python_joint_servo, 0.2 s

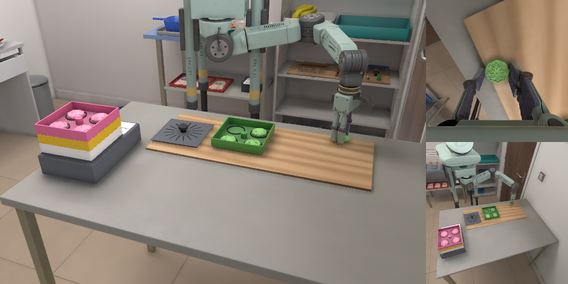R joints -106 99 93 95 81 87 -47, 509 459 31, 0 0 -100, 85 -52 0, 49. Torso joints 617. Base. Camera 1719 247 656, -86 -16 -49, -17 99 -2
arm.servo_j([-1.847, 1.733, 1.617, 1.653, 1.415, 1.510, -0.819])
arm.gripper.move(0.049)
torso.move(0.617)
base.move(0.000, 0.000, 0.000)

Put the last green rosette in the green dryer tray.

arm.servo_j([-1.847, 1.737, 1.612, 1.652, 1.411, 1.514, -0.819])
arm.gripper.move(0.047)
